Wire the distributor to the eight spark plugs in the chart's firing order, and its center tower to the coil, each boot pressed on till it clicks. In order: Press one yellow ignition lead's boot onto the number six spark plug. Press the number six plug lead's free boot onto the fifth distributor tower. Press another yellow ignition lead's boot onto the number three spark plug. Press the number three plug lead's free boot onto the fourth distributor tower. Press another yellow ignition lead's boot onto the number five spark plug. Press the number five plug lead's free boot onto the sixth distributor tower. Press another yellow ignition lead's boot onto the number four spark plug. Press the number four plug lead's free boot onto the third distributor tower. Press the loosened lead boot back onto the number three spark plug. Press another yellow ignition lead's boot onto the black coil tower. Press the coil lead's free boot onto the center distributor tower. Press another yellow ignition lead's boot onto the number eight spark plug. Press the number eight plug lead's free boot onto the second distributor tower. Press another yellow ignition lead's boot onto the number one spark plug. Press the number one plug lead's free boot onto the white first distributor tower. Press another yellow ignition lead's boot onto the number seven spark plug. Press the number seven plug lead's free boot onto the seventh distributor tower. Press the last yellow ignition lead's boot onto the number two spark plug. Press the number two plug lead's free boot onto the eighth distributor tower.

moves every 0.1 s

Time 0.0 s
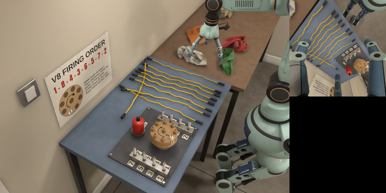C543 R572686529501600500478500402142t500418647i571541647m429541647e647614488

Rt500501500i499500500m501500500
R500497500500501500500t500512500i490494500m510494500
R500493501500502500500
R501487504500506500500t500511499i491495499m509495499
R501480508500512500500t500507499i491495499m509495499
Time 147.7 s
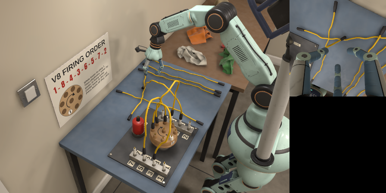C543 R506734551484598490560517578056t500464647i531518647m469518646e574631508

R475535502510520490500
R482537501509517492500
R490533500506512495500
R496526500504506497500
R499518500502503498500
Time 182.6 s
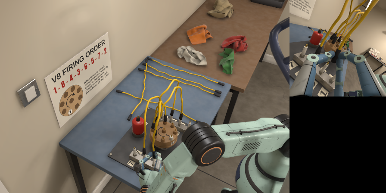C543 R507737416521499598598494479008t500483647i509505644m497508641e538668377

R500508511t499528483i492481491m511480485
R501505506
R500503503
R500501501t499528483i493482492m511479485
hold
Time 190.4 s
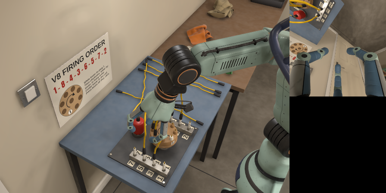C543 R497654385466594502461487409056t500464647i531517646m469518646e601602407

R519473542485524508500
R521479545487526507500
R522487547488527506500
R523494547488527504500
R524500548488528503500
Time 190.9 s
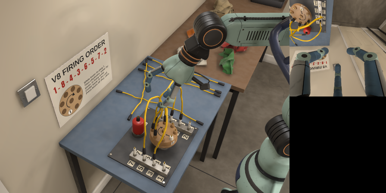C543 R509645409453588498427459445056t500464647i531517646m469518646e624600411

R525505547489529502500
R525509546490529501500
R525512545490529501500
R525515545491530501500
R525517545491530500500
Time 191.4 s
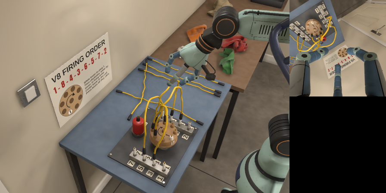C543 R523650435450586507414450501056t500464647i531517646m469518646e637600405

R525519543491530499500
R524521542491530499500
R524523543491530499500
R524524542491530499500
R525526541490530498500
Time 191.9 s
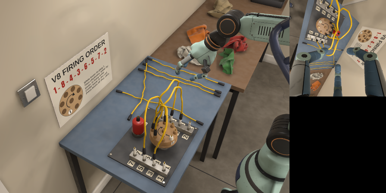C543 R537661458457588517431455556056t500464647i531517646m469518646e634600397

R525527540490529498500
R524528540491529498500
R524529540491529497500
R525531540490529497500
R525531539491528497500
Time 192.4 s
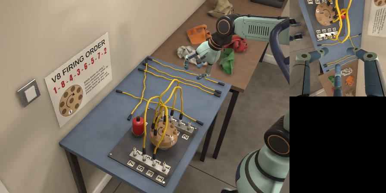C543 R552677480470593519472472592056t500464647i531517646m469518646e623600401

R525532538491526497500
R525533537491524496500
R525534537492521496500
R525535536493518495500
R524535535493515495500
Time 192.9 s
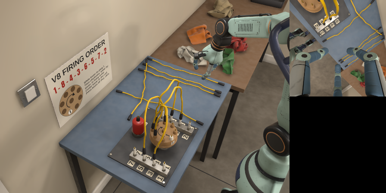C543 R567695499483598514514489598056t500464647i531517646m469518646e611601418

R524536534493512495500
R525536534494509496500
R526537533495508496500
R526537532495508496500
R526538531495507497500
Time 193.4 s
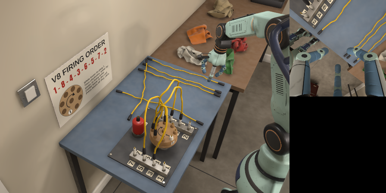C543 R581714517491600503532500595056t500464647i531517646m469518646e606609442

R526539531496507497500
R525539530496507497500
R525540529496507498500
R526540528497506499500
R524538525498505499500
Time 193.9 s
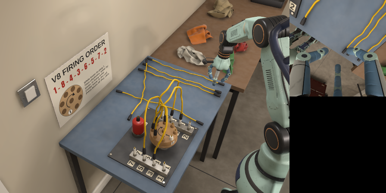C543 R596736533494600495545507589056t500464647i531517646m469518646e607623466

R522537522498505499500
R517535518499504499500
R512530513499503499500
R507517506
R502505501
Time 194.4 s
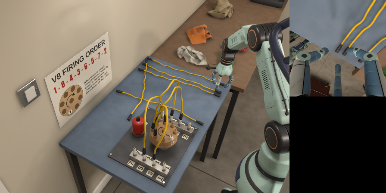C543 R604752541495600492551509586056t500464647i531517646m469518646e610636479

R500500499
hold
R500502501
R501508502
R503514503
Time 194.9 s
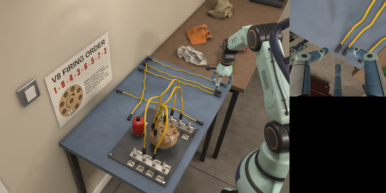C543 R604753541495600492551509586056t500464647i531517646m469518646e610637479

R503514502500501500500
R502509501
R501504501
hold
hold
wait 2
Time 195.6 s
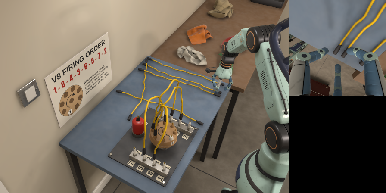C543 R606758542495600492551509585056t500464647i531517646m469518646e610640481

R500503500t500505500i496498500m504497500
R501506500
R502511501t500505500
R502514502500501500500t500505500i497498500m504498500
R501515501t500505500i497498500m504498500
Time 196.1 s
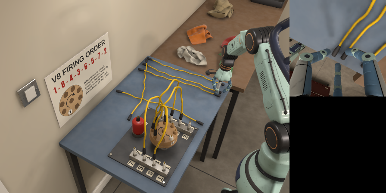C543 R606763543495600492552509585044t500471647i526515646m474515646e610642483

R501514500t500505500i497498500m504498500
R500514499t500505500i497498500m504498500
R500512499t500505500i497498500m504498500
R500509499t500505500i497498500m504498500
R500507500t500505500i497498501m504497500
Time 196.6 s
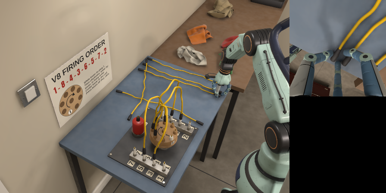C543 R607769543495600492552509585031t500479647i522512646m479512646e610646485

R499506500t500505500i497499501
R499508499t500505500i496499501m503498501
R500509499t500501500i496499501m503499501
R500510498t500499500i496499501m499502501
R500511498t500502499i500501500m500501500
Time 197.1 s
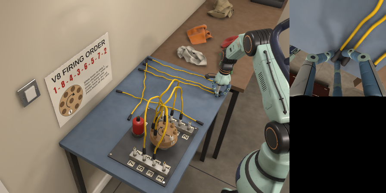C543 R606769543495600494552508585025t500481647i519510646m481509646e610646486

Rt500512495i489495495m512495495
Rt500522489i478489487m523489487
Rt500526484i471485481m529485481
Rt500524487i477485484m522484484
Rt500523487i484485487m515485488
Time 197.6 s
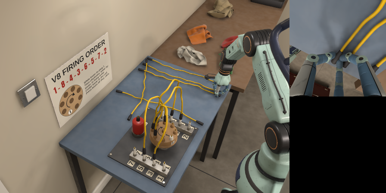C543 R606770543495600492552509585008t500485645i506509640m495509640e610647486

R501507500
hold
hold
hold
hold
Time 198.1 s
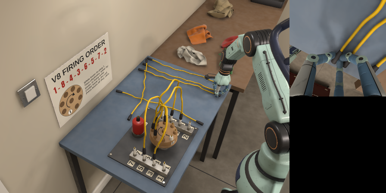C543 R606770543495600492552510585009t500485645i507509641m496509640e610647486

hold
hold
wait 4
R501501500
R500494499
R499482496499501501500
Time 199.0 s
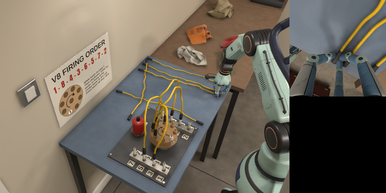C543 R606770543495600492552510585008t500485645i507508641m496509640e610646485

R497470491497502504500
R494463484494502507500
R490461478490503511500
R487463472487503515500
R486465466485502519500
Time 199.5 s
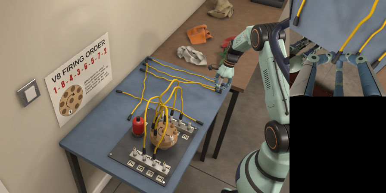C543 R602752534481597482553526581007t500486645i507509641m496508640e613635478

R485467463485501522500
R484469462485500524500
R482471461486499525500
R481472460488498527500
R481473459490498528500
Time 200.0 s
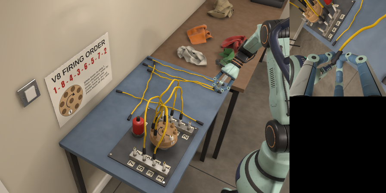C543 R590732510441569459530566568008t500485646i507509641m496509640e619629474

R481474459492499529500
R480476458494499530500
R479478458496500530500
R477479457498501530500t500524485i485485488
R476480457500502529500
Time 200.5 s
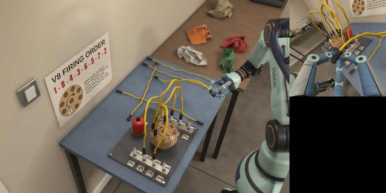C543 R577718487414525455490577563008t500485646i507509641m496509640e620628473

R474483457502503528500
R472485458504503526500
R474488462505503522500
R477491468505502518500
R483494477504501513500
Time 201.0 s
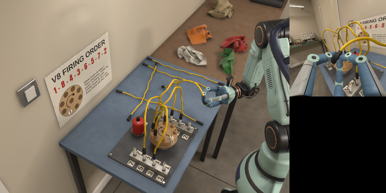C543 R564709468409492460464562570008t500485646i507509641m496509640e613631475

R489497486503501507500
R495499493502500503500
hold
R500500500500500501500
hold
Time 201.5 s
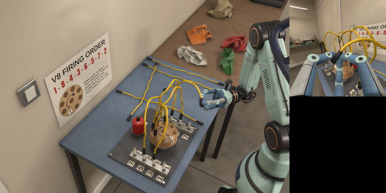C543 R560708463409485461459556572008t500485646i507509641m496509640e610632475

Rt500525485m513485489
B500499500
B500495500
B499487500
R501500502 B499480500
